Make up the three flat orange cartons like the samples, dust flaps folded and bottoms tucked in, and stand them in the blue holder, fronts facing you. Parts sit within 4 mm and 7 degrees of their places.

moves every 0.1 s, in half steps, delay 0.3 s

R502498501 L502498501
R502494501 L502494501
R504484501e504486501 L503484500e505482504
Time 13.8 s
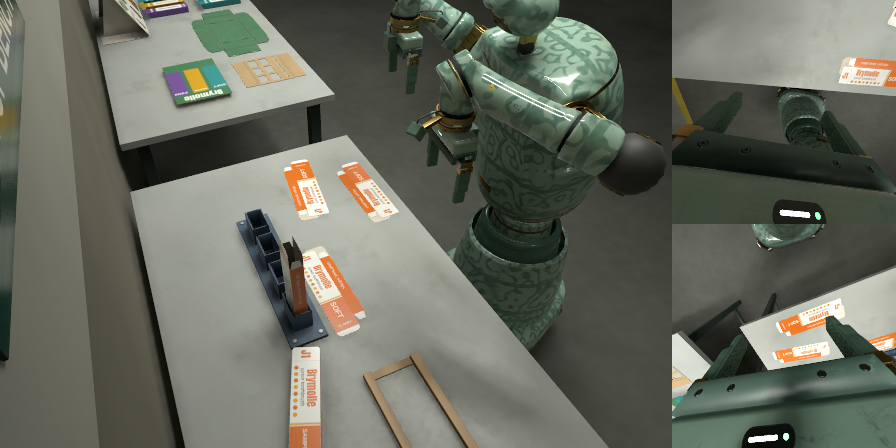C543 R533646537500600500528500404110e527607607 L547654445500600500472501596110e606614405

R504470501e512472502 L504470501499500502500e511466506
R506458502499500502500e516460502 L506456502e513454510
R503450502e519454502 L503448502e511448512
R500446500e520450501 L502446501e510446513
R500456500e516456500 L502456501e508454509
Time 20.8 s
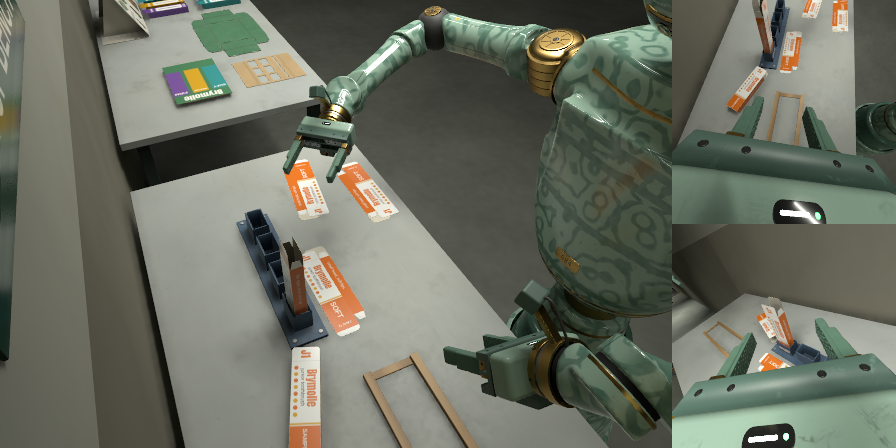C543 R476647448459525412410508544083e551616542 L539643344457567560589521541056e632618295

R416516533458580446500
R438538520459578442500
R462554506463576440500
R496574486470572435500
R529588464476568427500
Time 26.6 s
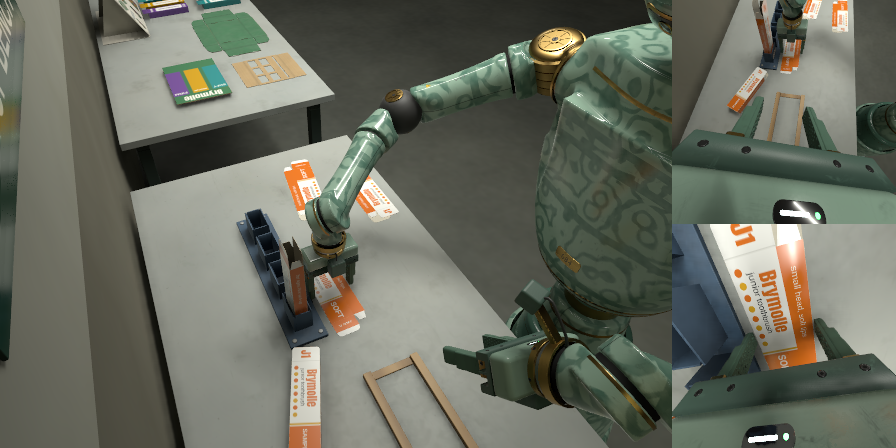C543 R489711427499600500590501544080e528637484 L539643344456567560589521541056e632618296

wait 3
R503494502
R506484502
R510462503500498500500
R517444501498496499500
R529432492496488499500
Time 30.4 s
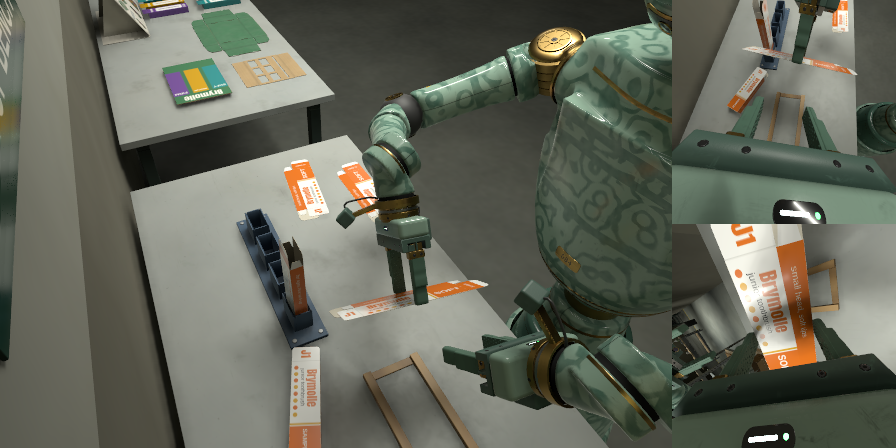C543 R523658377514577438469563571078e528639478 L538644345456567560589521541056e631619296

R500496484489492507500 L472532544
R501496493493496505500 L481524534
L488514521
L494506511
hold
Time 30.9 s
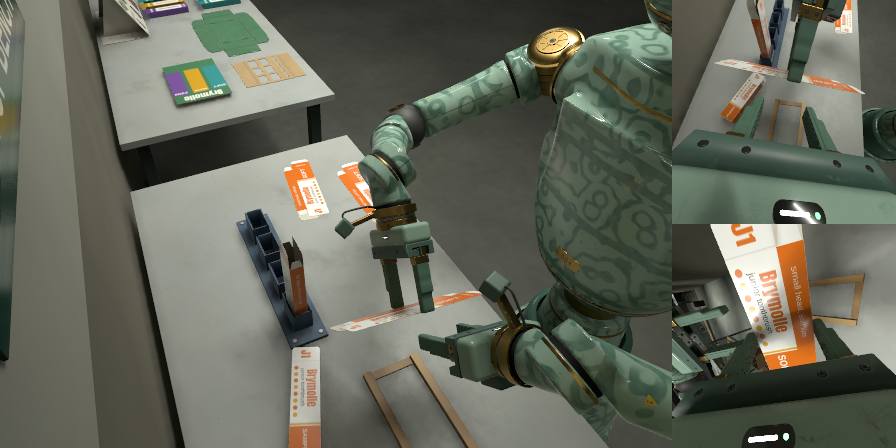C543 R523656371516570430457569559078e530642475 L531652355457567561589521541056e623623299

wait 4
L503498500
hold
hold
L502498501
hold
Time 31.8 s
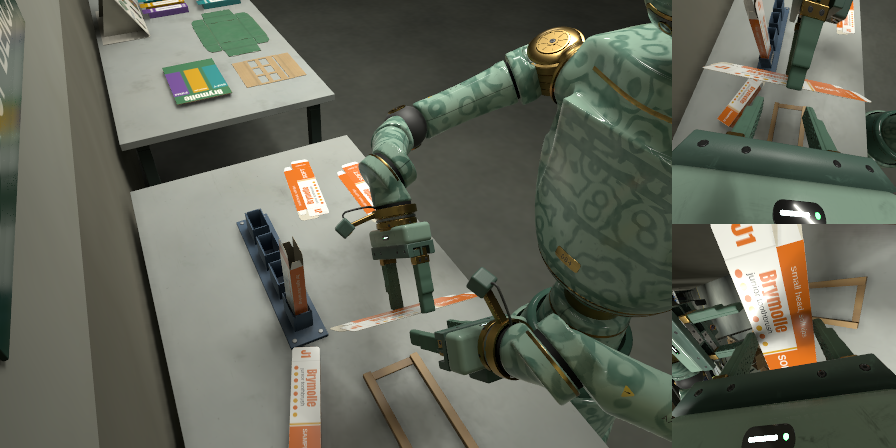C543 R523656371516569430457569558078e530642476 L530653357456567560589521541056e622624300

hold
L498504506
L493510515
L486522527
L481530536
L479536542
L478536544
L481528541
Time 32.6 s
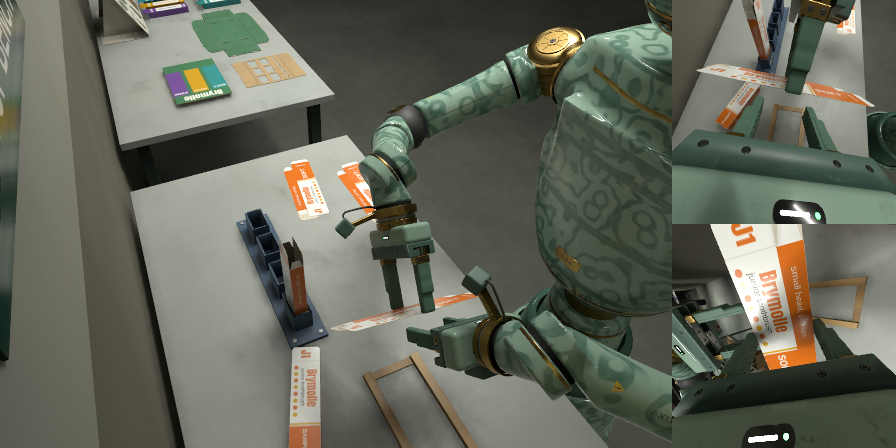C543 R523656371516570430457569559078e530642476 L528657361457567560589521541056e618626302

L483518538e475506516
L488500531e478496511
L493486525e484490508
L496476525
L496474525
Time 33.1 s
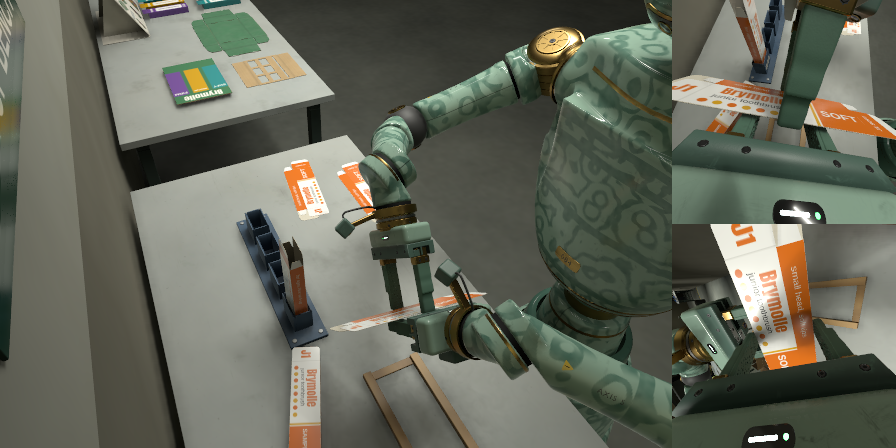C543 R523656371516570430457569559078e530642476 L523664372457567560589521541056e611629306

L499486514
L502504497
R506506492 L506518479
L508526471
L507518478
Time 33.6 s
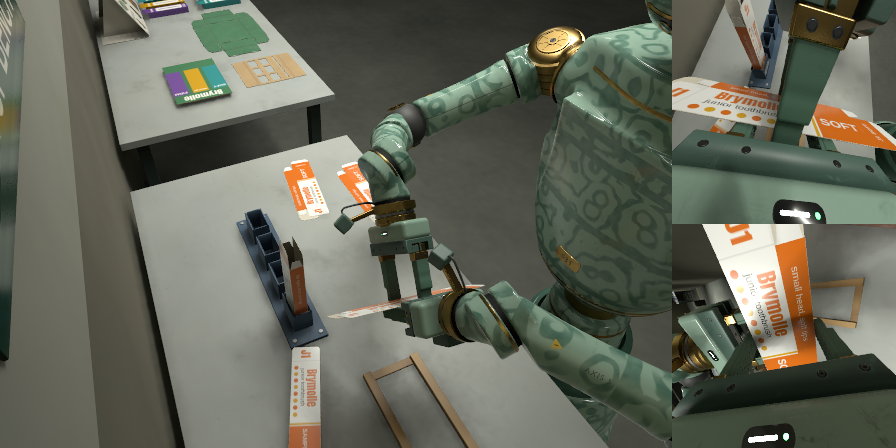C543 R523655372515570430457569559078e530641476 L522662375457567560589521541056e609627307

hold
hold
R502498501500500500490
R502500501500500500490
R502500501500500500490
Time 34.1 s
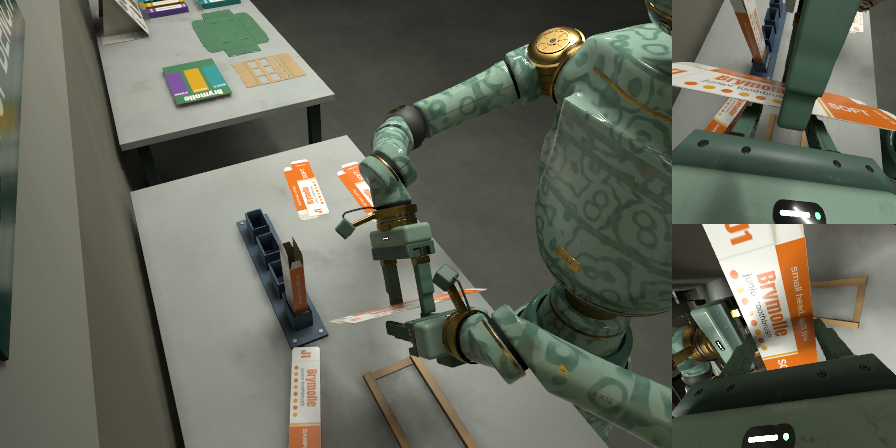C543 R523656371516569430457569558078e530642475 L523666370456567561589521541056e613630306

R500500500500500500482
R500498500
hold
hold
hold
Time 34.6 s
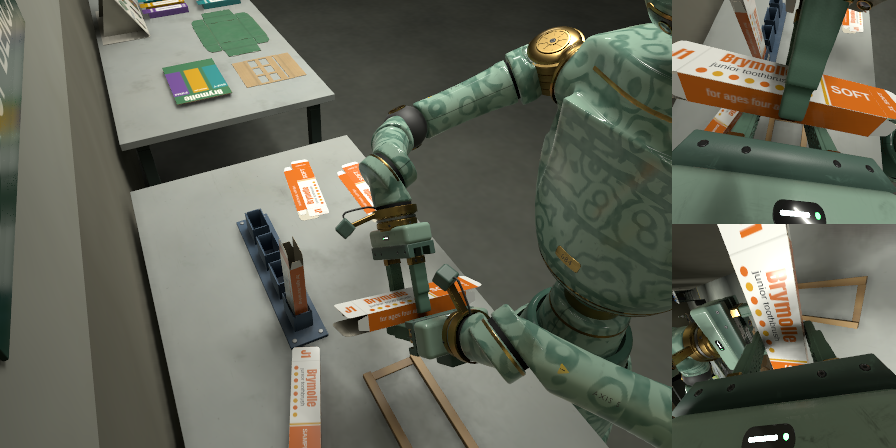C543 R523656371516569430457569558050e530642476 L523666370456567560589521541056e613630306

L499496504
L499492507
L499486514
L497482520
L496478525
L496478525
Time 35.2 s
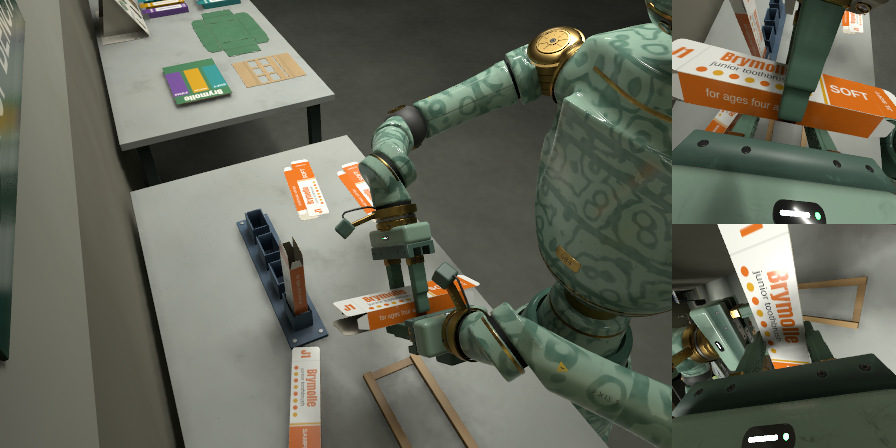C543 R523656371516569430457569558050e530642476 L523665371456567560589521541056e612630306

L497478523
L497480520
L498482519
L500488513
L504502495504502501500
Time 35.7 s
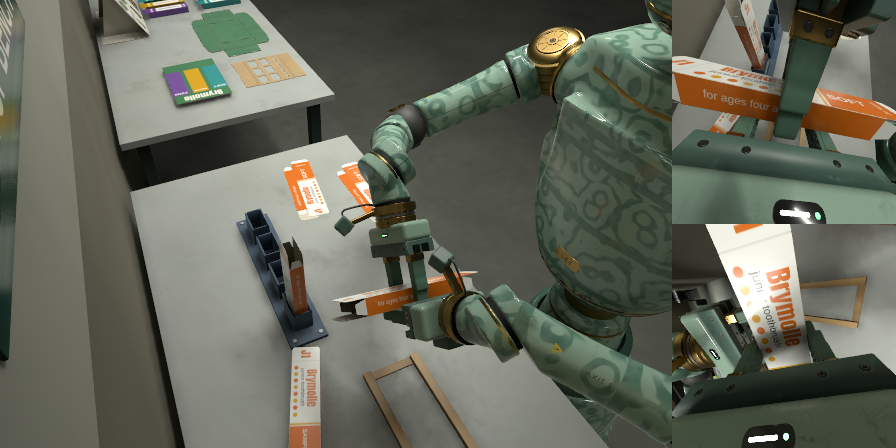C543 R523655372516569430457569558053e530641476 L522662374456567560589521541056e610628307

R505510494501502498500 L511518480505502504515
R500512500502508491500 L517532478503500505500
R495510509504516485500 L524538489504500508500
R493518522506526474500 L534534512507502513500
R492528529509536463500 L543528529508502516500
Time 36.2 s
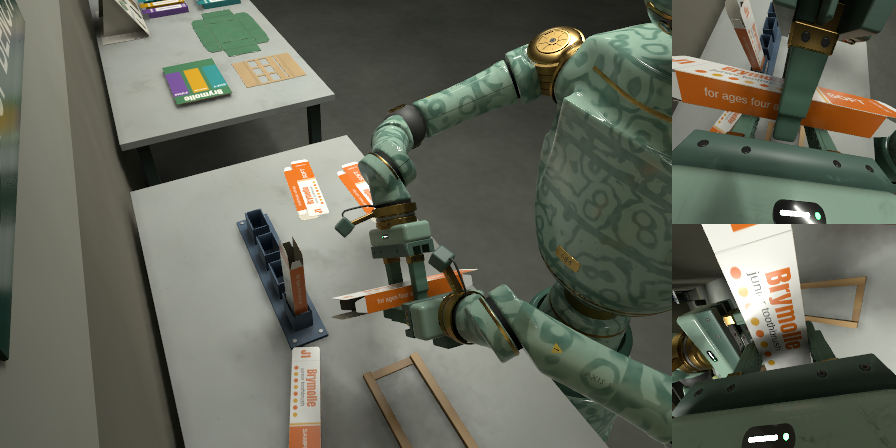C543 R523657371516570430459569559053e530642476 L523663373456566561589521541071e612630306

R495534535510544455500 L552518534510502513500
R501534537512548453500 L558510530513504510500
R507536539513550452500 L562498518512504507500
R513536541513550449500 L562486508511504506500
R522534540513550449500 L559474496510502503500
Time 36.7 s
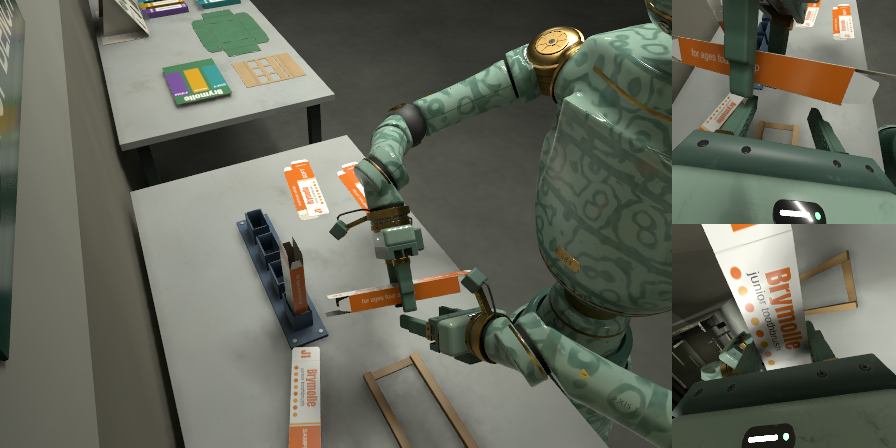C543 R521663378516569430501571570053e531645484 L534671378450556566587528541071e624639304

R529530538513550449500 L552466485507500501500
R534526535514550450500 L540456475507500498500
R536522531513548452500 L525448474505500497500
R534516525511542457500 L507440488505502494500e503464487
R528510520509532466500 L496440505503504492500
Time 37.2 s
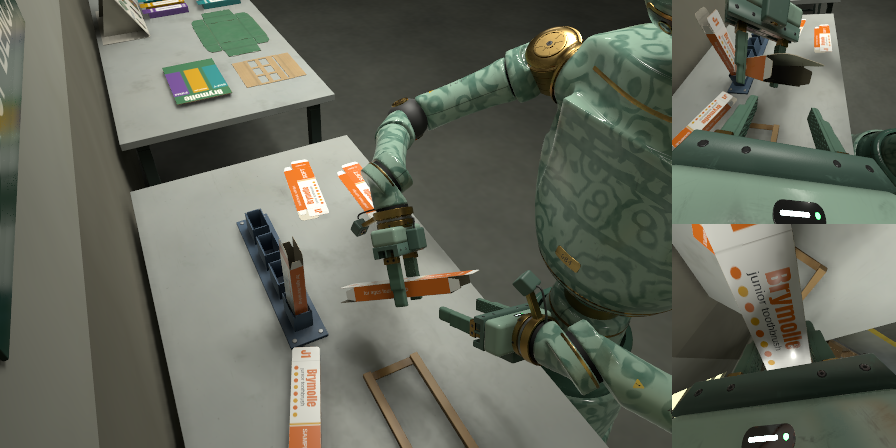C543 R526672388516569430561549562053e534648496 L549665377449548571586527543071e638636299

R518504512506520479500 L490452515502506494500
R511502506502510488500 L491466518501504496500
R506500502501504496500 L496482512500502497500
hold
hold
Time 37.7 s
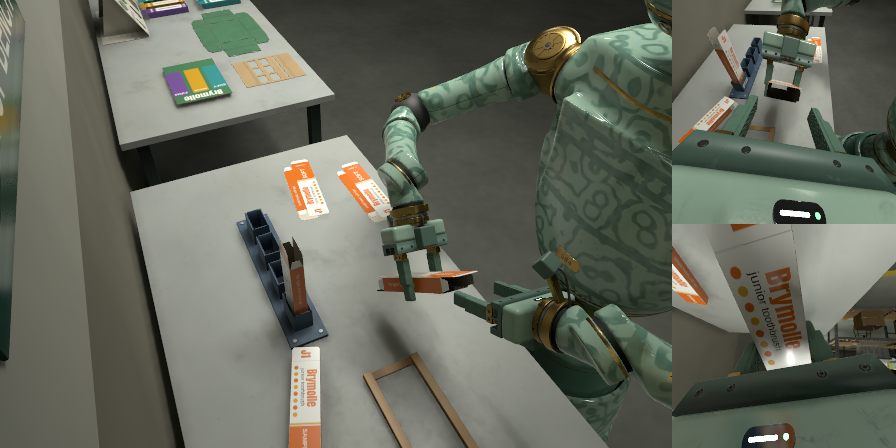C543 R533676393516569430588523543053e536648501 L549652376453548574588522542071e636630297

hold
R500500500
hold
L496506505
L493514512501500498500
L488522518
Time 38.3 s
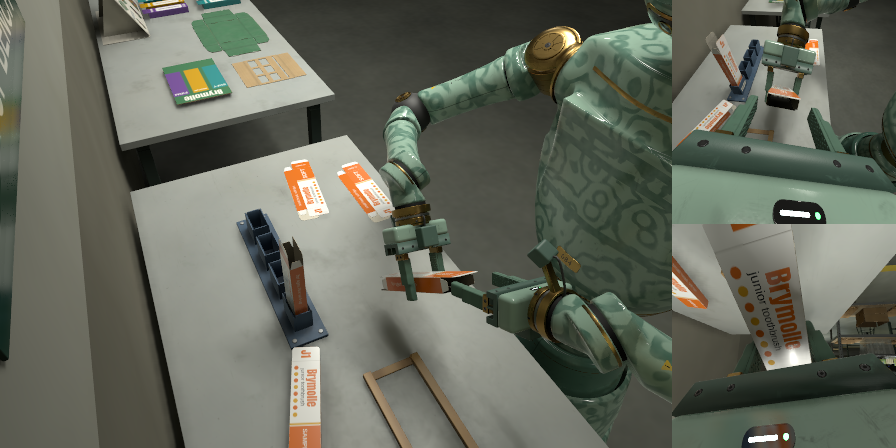C543 R534676393516569430589521541053e536649501 L549650377454549574589521541071e634629297

L484526523501502498500
L487522520
L489516514502500501460
L495508506502498501460
L500502503500500500460
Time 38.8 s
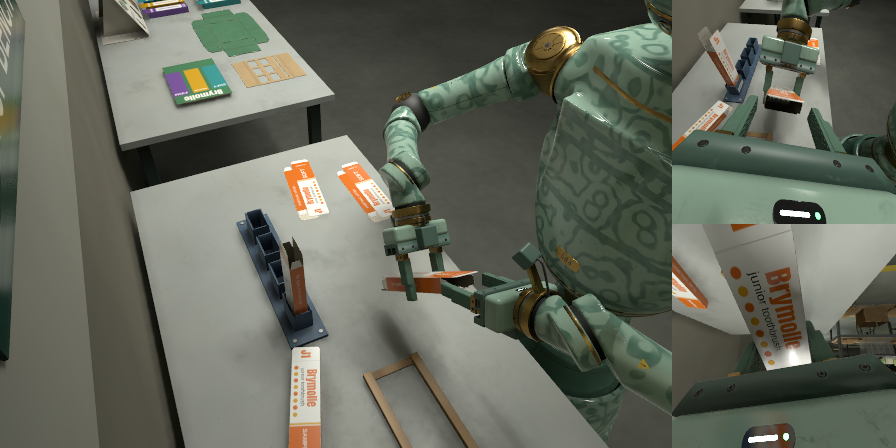C543 R534676393516569430589521541053e536649501 L546656382456549575590519540071e629633300

hold
hold
L498504503
L495508506
L497508508
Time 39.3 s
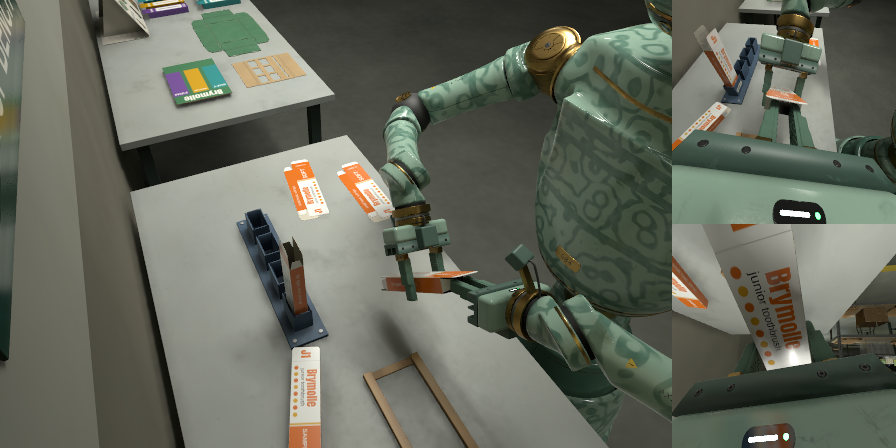C543 R534676393516569430589521541053e536649501 L545657383455548575589519540016e629634300

L498504506
hold
L503498500
L509486489
L517472478
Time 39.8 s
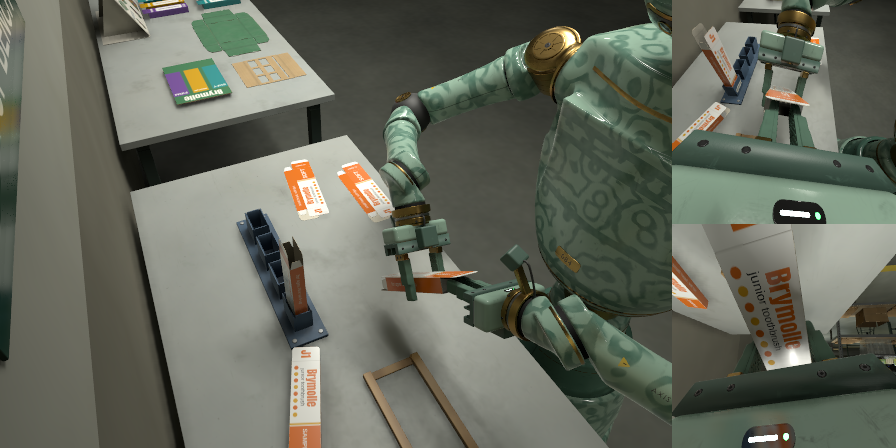C543 R534676393516569430589521541053e536649501 L544658384455548575589520540016e627635301

L525460469498504503500
R498498499498496503500 L530456465494512508495
R491496495497490510500 L529466477488526516500
R483494489495482519500 L525480494482536526500
R475490483492470529500 L520496511476540537500
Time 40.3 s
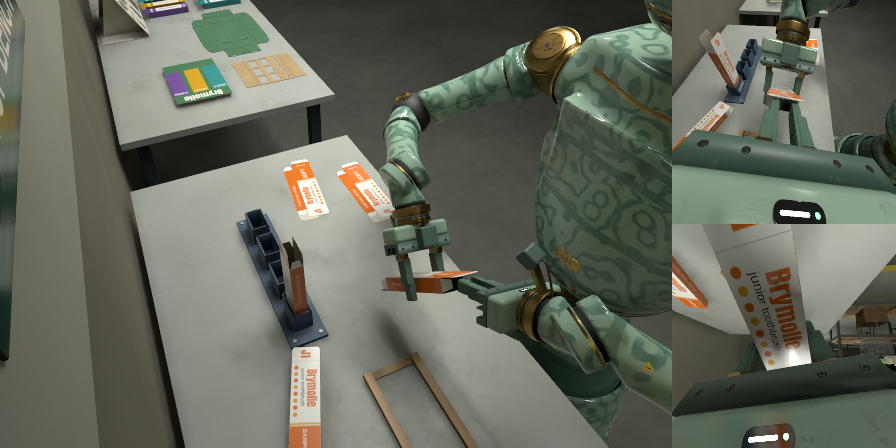C543 R534676393516569430589521541053e536649501 L548652379456549576590521538016e631632299

R469486478490462538500 L519506521471540546500
R468478472488456544500 L519512525467538551500e493508505
R471476469488454544500 L514512524466534552500
R476472466488452547500 L513514523465534551500
R480470464488454547500 L513514523464534548500
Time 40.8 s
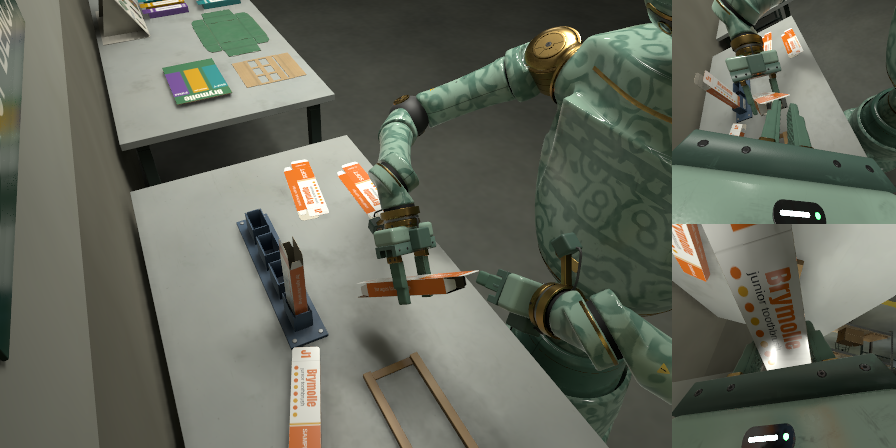C543 R528673389517569429568544559053e535648497 L554650379466553578585553502011e633631298

R486466463487454548500 L510514523463534547500
R490466464486452547500 L508514522462532544500
R499464466487454546500 L507514521462530541500
R505464465487454546500 L505514519462530539500
R508468471489460543500 L503512515467524532500
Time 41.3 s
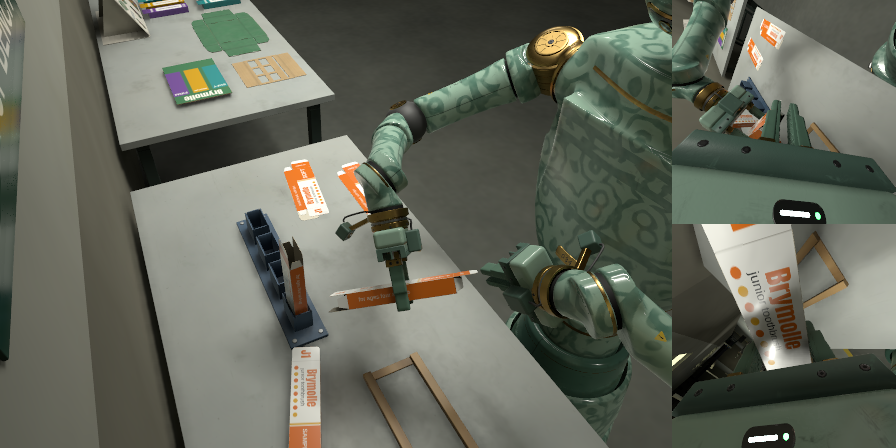C543 R522666379517569430514569571053e532645486 L556654385463561570547577458011e630634300

R509472476490466535500 L502510514473516524500
R508480483493476525500 L501506511481510518500
R507488491496486515500 L501504508488506511500
R505494497498494506500
L502500501499502502500
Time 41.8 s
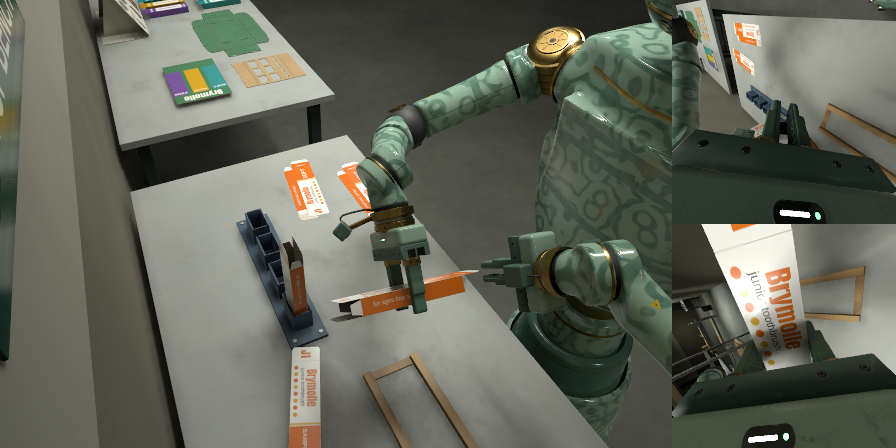C543 R523658372517569430463571560053e530642477 L557657389458569560512569429011e625635302

R500498500500500500500
hold
L499502502
R502500501 L491512508493506505500
L482520519488514511500
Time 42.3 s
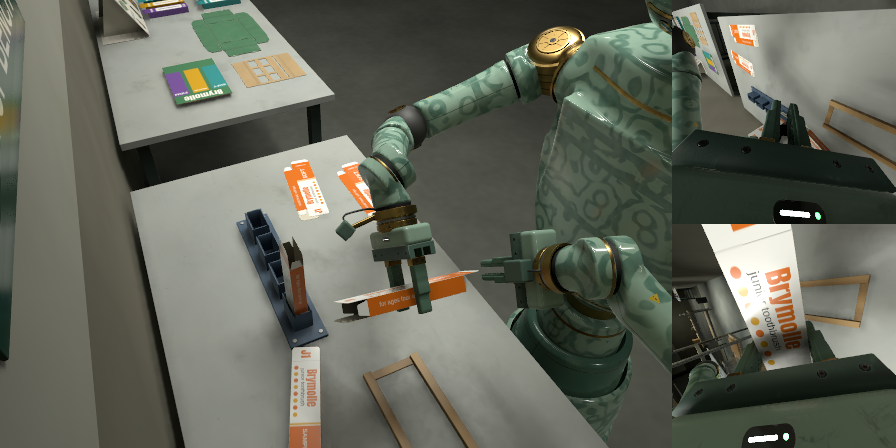C543 R524657371517569430457570558053e530642476 L557657390457569558508567426011e624635303

L478524521486522517500
L479522514483526522500
L479514501481528524500
L480502489484526520500
L481500482490518515500
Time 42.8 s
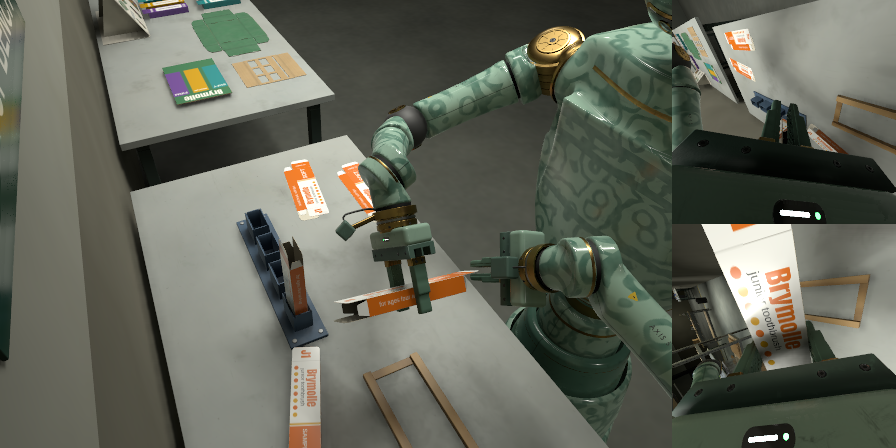C543 R524657371517569430457570558053e530642476 L553662394458570558489559420011e619639306

L481502479494510511500
L482502484
L486500489
L489498491
L492500491
